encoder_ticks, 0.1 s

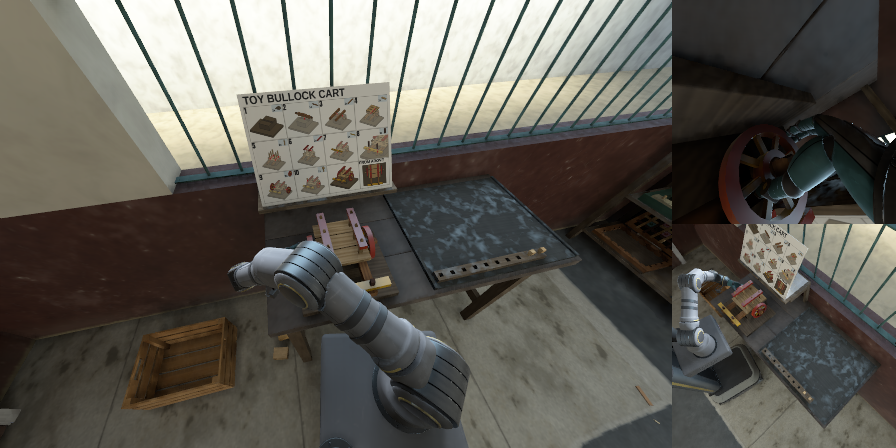R joints -55 55 4 84 -71 86 25, 424 229 838, 21 -98 -1, 83 19 -52, 68, tips 13 2 104, 18 83 105, 4 82 105. Torso joints 479. Base. Camera 17 158 1448, 65 -2 -76, -3 -100 0
1418,2679,2092,3005,1245,3022,2337,68,13,2,104,18,83,105,4,82,105,479,0,0,2048

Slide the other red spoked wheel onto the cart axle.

1419,2677,2092,3009,1245,3020,2338,69,13,1,104,18,85,105,4,83,105,479,0,0,2048
